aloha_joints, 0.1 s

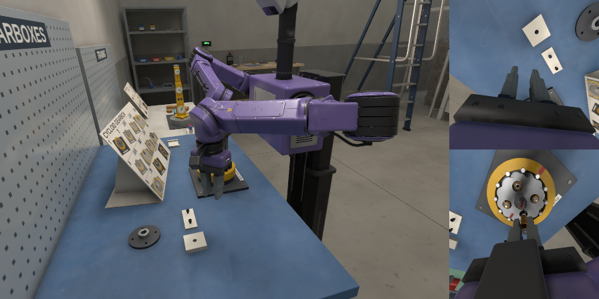R joints 121 6 75 110 92 83 -64, 322 72 116, 0 0 -100, -71 -71 0, 14. L joints 153 72 31 121 -43 -102 -65, 419 330 133, 0 0 -100, 71 -71 0, 26. Torso joints 718. Base. Camera 531 894 514, -23 -88 -41, -96 27 -3
[2.672, 1.256, 0.547, 2.104, -0.749, -1.778, -1.130, 0.27, 2.104, 0.108, 1.306, 1.923, 1.606, 1.455, -1.115, 0.15, 0.718, 0.000, 0.000, 0.000]

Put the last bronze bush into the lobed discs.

[2.673, 1.256, 0.547, 2.104, -0.749, -1.779, -1.129, 0.27, 2.089, 0.102, 1.292, 1.926, 1.594, 1.437, -1.101, 0.00, 0.718, 0.000, 0.000, 0.000]
